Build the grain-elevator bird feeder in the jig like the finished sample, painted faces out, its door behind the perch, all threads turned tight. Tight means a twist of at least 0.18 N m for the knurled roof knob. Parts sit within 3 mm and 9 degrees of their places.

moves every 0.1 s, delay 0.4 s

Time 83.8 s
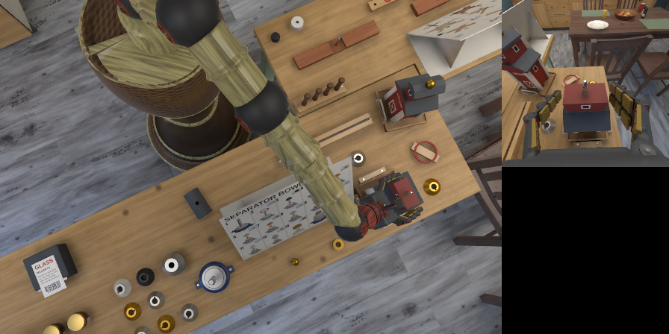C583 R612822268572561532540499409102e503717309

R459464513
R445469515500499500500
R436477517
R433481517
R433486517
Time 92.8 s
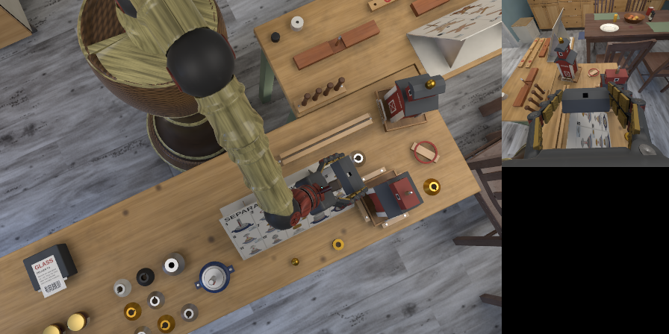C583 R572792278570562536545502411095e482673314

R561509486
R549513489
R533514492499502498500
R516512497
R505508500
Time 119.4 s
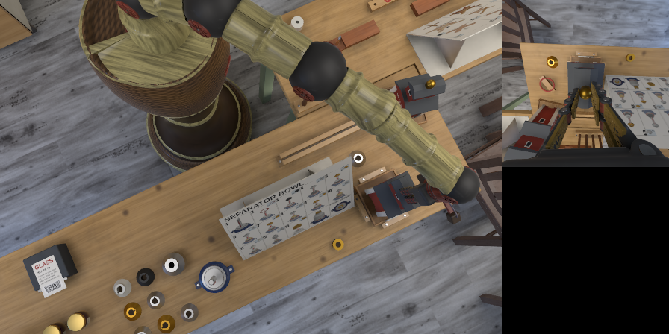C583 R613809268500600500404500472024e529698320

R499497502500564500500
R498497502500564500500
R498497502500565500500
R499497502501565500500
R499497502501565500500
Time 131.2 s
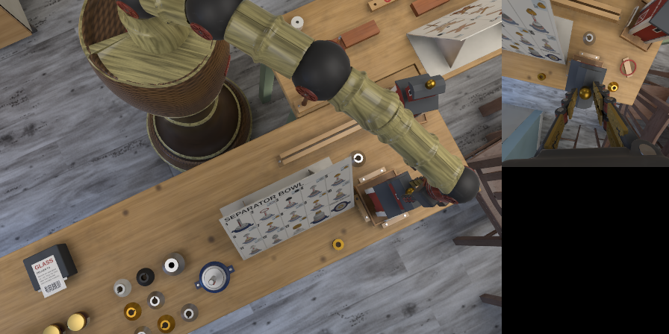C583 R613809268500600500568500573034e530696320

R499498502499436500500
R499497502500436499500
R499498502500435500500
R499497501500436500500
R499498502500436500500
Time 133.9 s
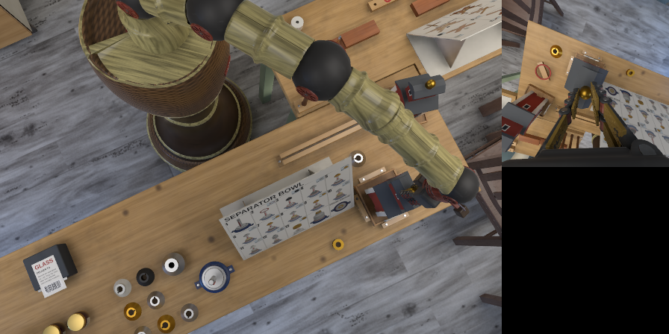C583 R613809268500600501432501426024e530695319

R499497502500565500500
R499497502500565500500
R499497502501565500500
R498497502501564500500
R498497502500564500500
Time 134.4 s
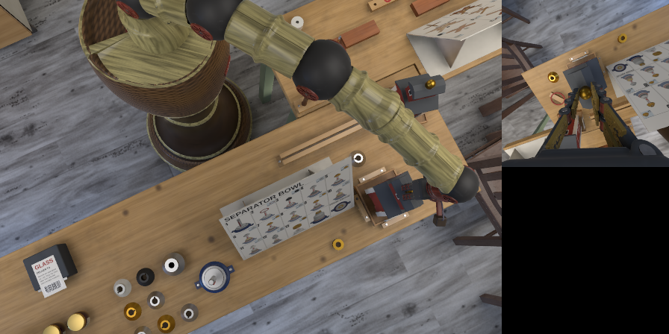C583 R613809268500600500400500505024e530695320

R498497502500565500500
R499497502500565500500
R499497502501565500500
R499497502501564500500
R499497502501564500500
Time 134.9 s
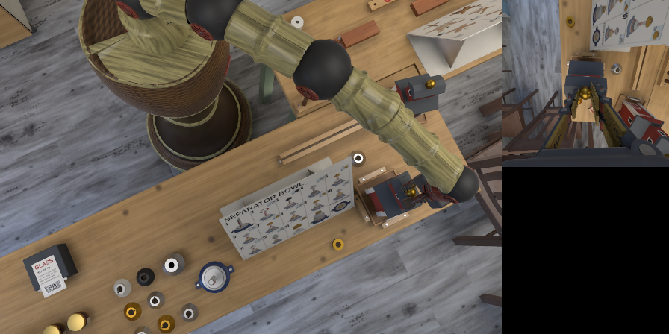C583 R613809268500600500461501592024e530694320

R499497502500565500500
R499497502500565500500
R499498502500565500500
R498498501500564499500
R498498501500564499500
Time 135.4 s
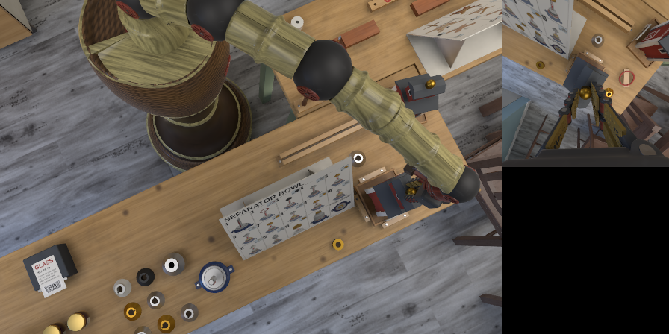C583 R613809268500600500565500576024e530695320

R498498501500565500500
R499497502500565500500
R500497502500565500500
R499497502499564500500
R499497501499564500500
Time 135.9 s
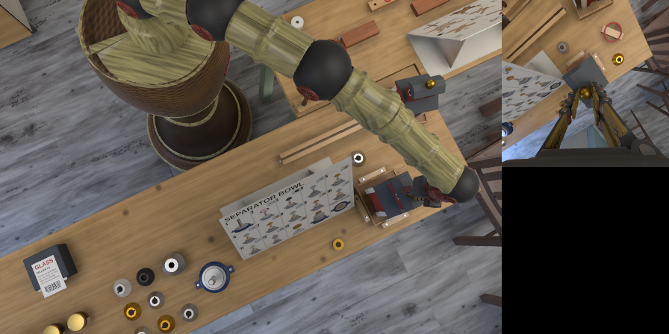C583 R613809268500600500597500474024e530695319

R499497501499565500500
R499497501500562500510
R499497502500546500500
R499497502499527500500
R499497502499512500500
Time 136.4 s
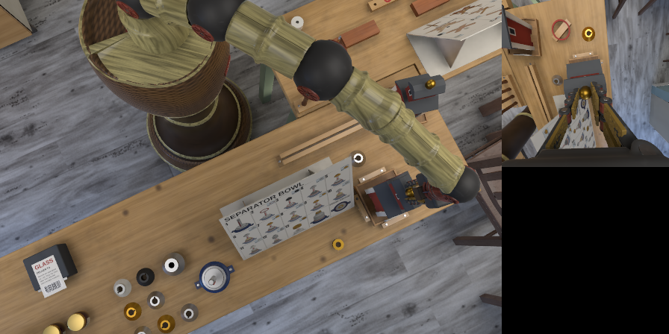C583 R613809268500600500519500402024e531695320

hold
hold
hold
hold
hold
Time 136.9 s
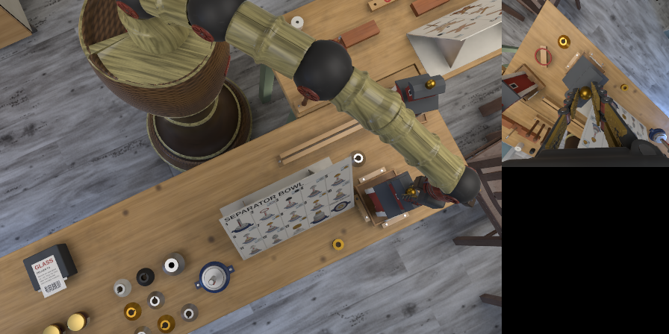C583 R613809268500600500462500408029e531695320

hold
hold
hold
R498499502
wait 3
R498498501500476499500
R498498501500452499500
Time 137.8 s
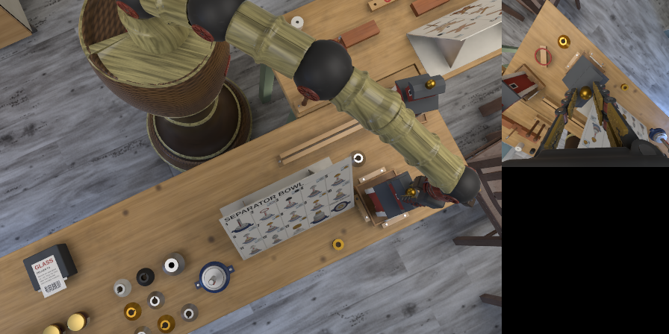C583 R613809268500600500462500407034e531695320

R498498502500439500500
R498498502500438500500
R499498502500437500500
R499497501500437500500
R499498502500438500500
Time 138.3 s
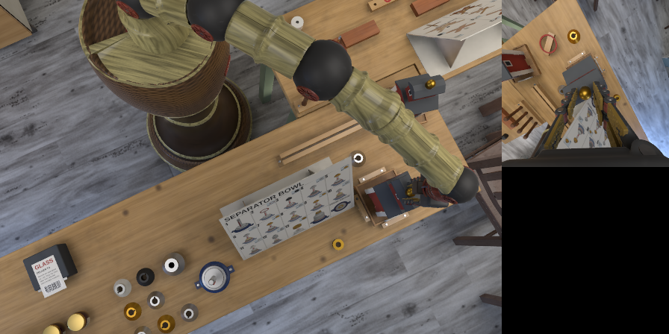C583 R613809268500600500502500400034e530695319

R498498502500438500500
R498498502500438499500
R499497502500437499500
R499497501500438500500
R498498502499438500500
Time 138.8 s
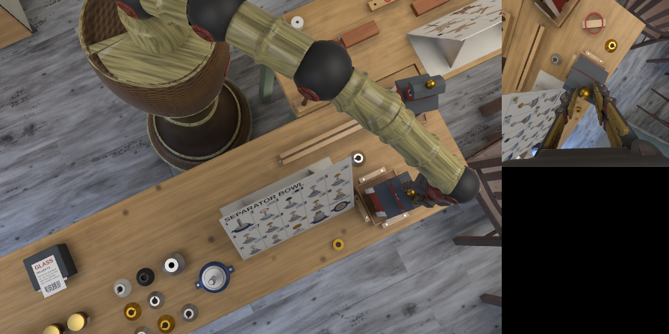C583 R613809268500600500589500455034e531695319

R498498502500438500500
R499497502500437500500
R498498501500437500500
R499498501500438499500
R499498501500438499500
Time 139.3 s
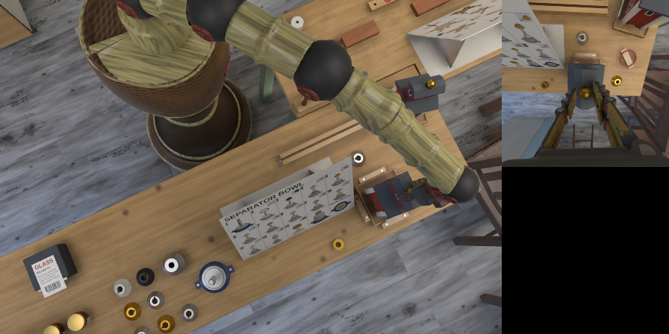C583 R613809268500600500582500558034e531695319

R499498502500438500500
R498498502499438500500
R499498502499438499500
R499497502500437499500
R498498502500440500484
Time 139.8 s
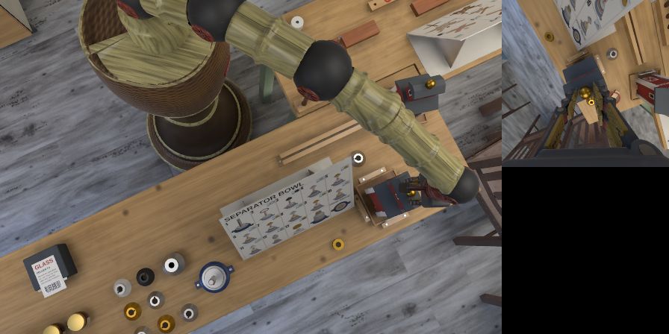C583 R613809268500600501487499599034e531695319

R498498501500456500500
R498498501500473500500
R499497502500488500500
Re502514501
hold
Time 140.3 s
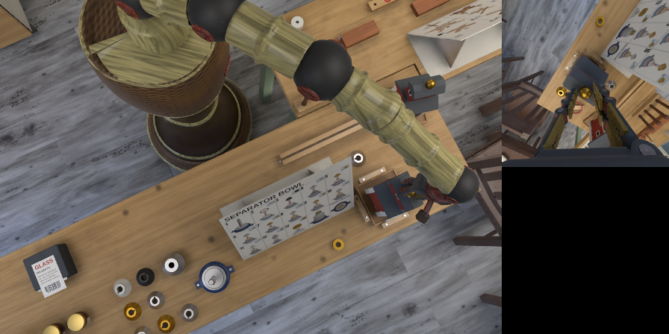C583 R613809268500600500408500538034e531695319

hold
hold
hold
R498498502500500500490
hold
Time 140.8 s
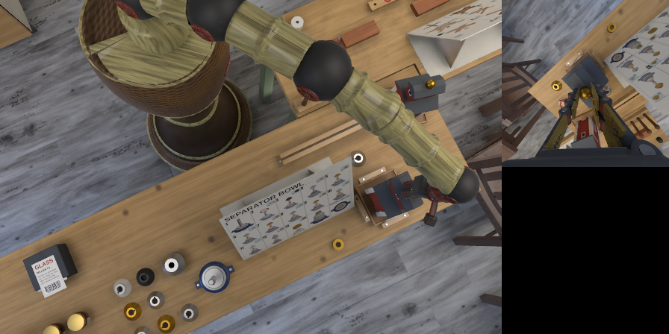C583 R613809268500600500403500523024e530695319

hold
R499498502500523500500
R499498502500546500500
R499498502500559500500
R499498502500559500500
R499498502500560501500
R498498502500560500500
R498498502500560500500
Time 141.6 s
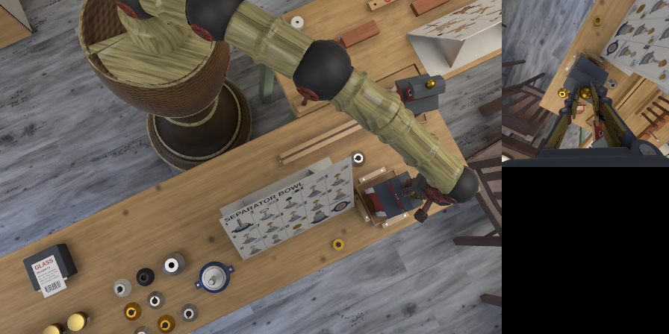C583 R613809268500600500419500559024e530695319

R498498502501560500500
R499498502501560500500
R499498502501559500500
R499498502501559500500
R499498502501560499500
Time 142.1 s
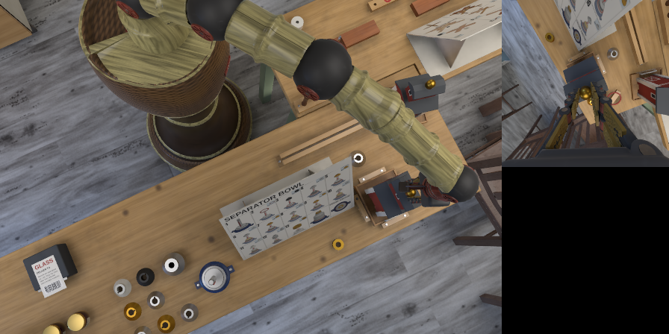C583 R613809268500600499509501600024e530694320

R499498502500560499500
R499498502500560499500
R499498502500560499500
R499498502500560499500
R499498502500560499500
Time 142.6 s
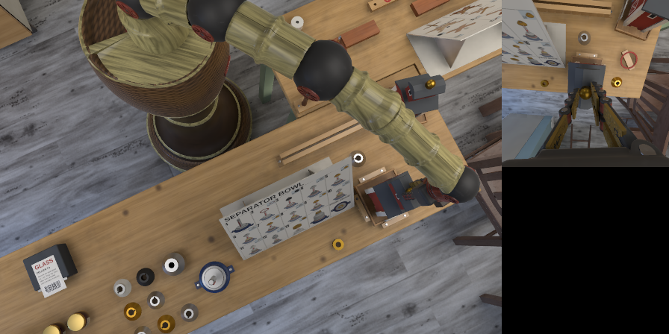C583 R613809268499600500594501533024e531695320

R499498501500557499500
R499498501500544499500
R498498502500492500500
hold
hold
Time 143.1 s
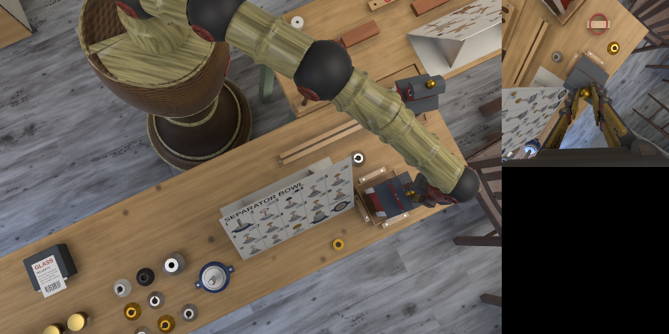C583 R613809268500600500583500444024e531695319

hold
hold
hold
hold
hold
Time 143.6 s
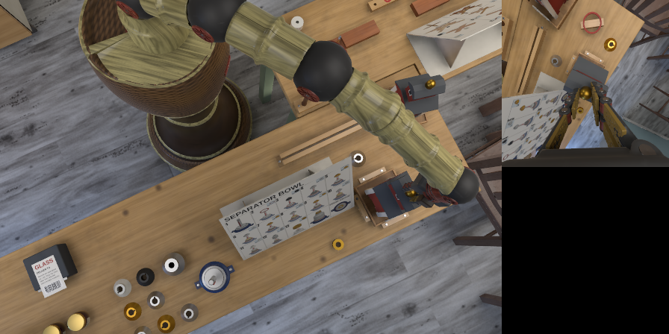C583 R613809268500600501582501442023e531695319

R499498502499504500500
R499498502499509500500
R499498502500513500500
R499498502500513500500
R498498502500509500500
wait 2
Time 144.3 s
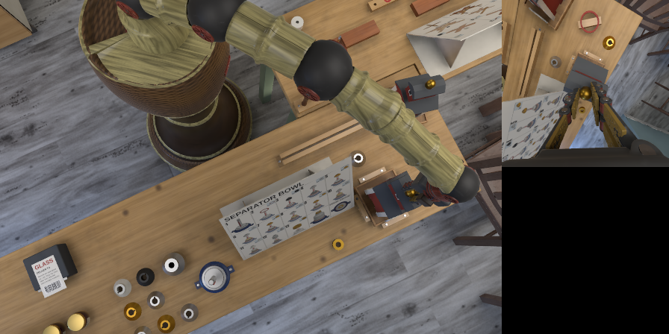C583 R613809268499600500577500437024e531695320

hold
R499498502500503500500
R499498502500506500500
R499498502500507500500
R498498501500507500500
hold
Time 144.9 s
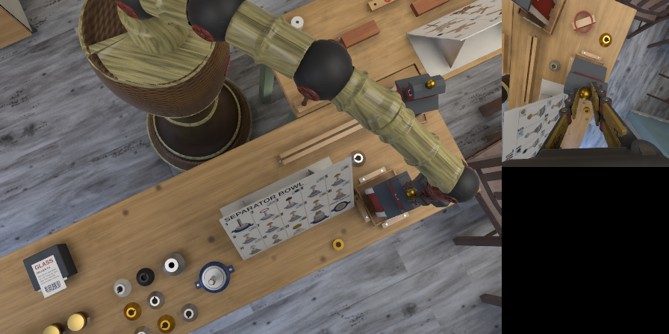C583 R613809268500600500571500429023e531695320

hold
hold
R498498502500501500531
hold
hold
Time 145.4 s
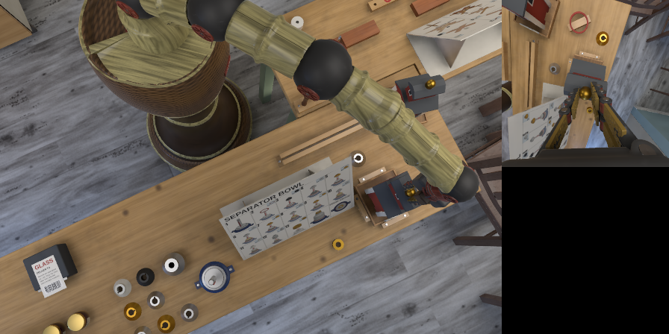C583 R613809268500600500564500423024e531694320

hold
hold
hold
hold
hold
R499490502
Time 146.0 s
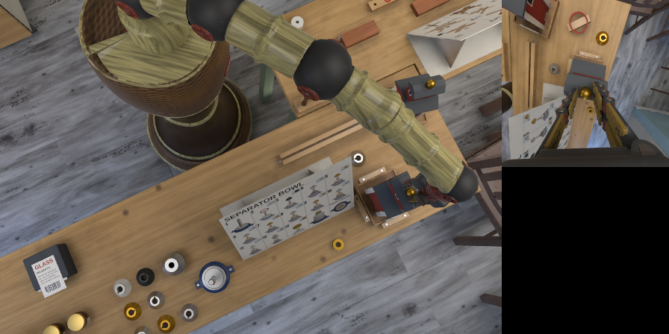C583 R613809268500600500564500423036e531694320

R499478502
R499464501500500500500
R498456501
R498457501
R499466502
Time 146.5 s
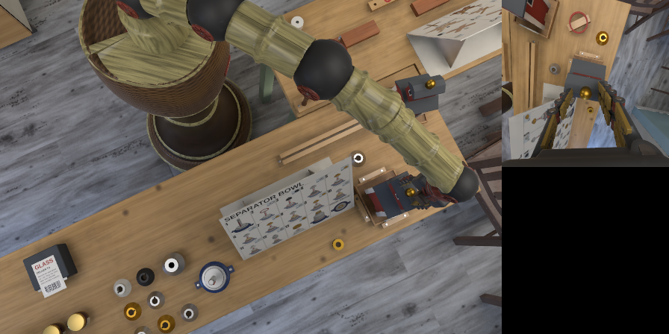C583 R613808268500600500563500423055e530692320

R499480502
hold
hold
hold
R498497502
